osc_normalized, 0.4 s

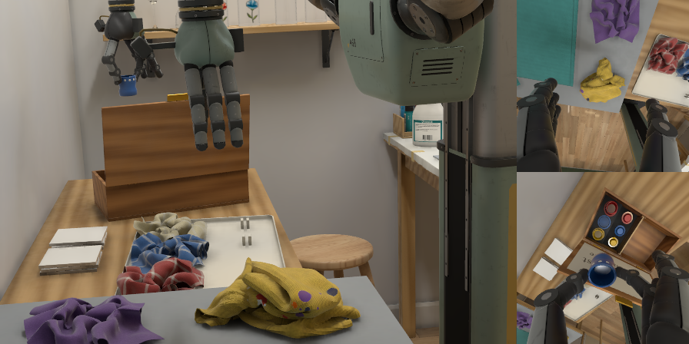R 550 -452 332, 1 1 -100, -77 -64 -1, 35, tips 0 -29 145, 23 78 145, 0 24 146, -23 84 143. L 495 380 331, -1 0 -100, 0 -100 0, 126, tips 0 76 145, 23 -74 147, 0 -74 147, -23 -74 147. Base. Camera 666 1471 511, -21 -95 -22, -97 22 -5

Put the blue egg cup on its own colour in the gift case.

[0.118, -0.215, -0.420, 0.000, 0.000, 0.000, 0.67, 0.000, 0.000, 0.000, 0.000, 0.000, 0.000, 0.000, 0.000, 0.000, 0.000, 0.000, 0.000, 0.000, 0.000, 0.000, 0.000, 0.000, 0.000, -1.00, 0.000, 0.000, 0.000, 0.000, 0.000, 0.000, 0.000, 0.000, 0.000, 0.000, 0.000, 0.000, 0.000, 0.000, 0.000]
